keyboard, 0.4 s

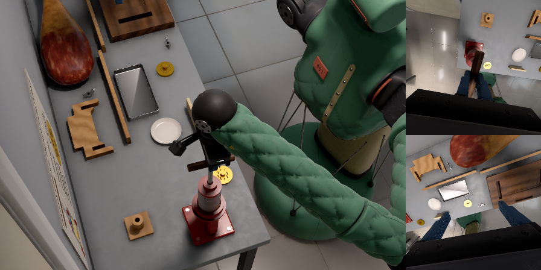R -237 1094 1141, 0 100 0, -26 0 97, 110. L 32 1075 565, 0 100 0, -27 0 96, 17. Camera 1439, 1 86 51, 100 -1 0

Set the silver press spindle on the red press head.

L> z14
